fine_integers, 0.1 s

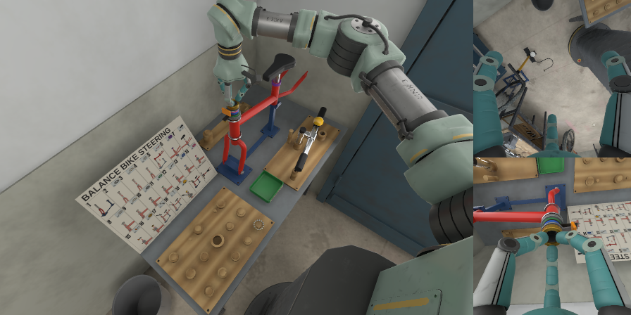R 589 -403 392, 0 0 -100, 63 78 0, 14, tips 0 -15 146, 13 7 147, -13 8 147. L 408 349 594, 0 0 -100, 0 -100 0, 142, tips 0 82 147, 71 -41 147, -71 -41 147. Base. Camera 246 47 897, 34 -45 -82, -82 -57 -3
58884,-40291,39161,10443,29604,-2,1441,0,-1522,14642,1305,742,14660,-1331,772,14679,40838,34916,59376,-31413,2,30,14210,0,8200,14657,7110,-4105,14652,-7110,-4104,14653,0,0,0

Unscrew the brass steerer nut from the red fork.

58816,-40306,39025,16955,26431,-20,1477,0,-1532,14642,1276,776,14685,-1376,720,14641,40853,34915,59368,-31406,1,21,14210,0,8202,14656,7110,-4105,14652,-7111,-4104,14652,-11,-6,-2
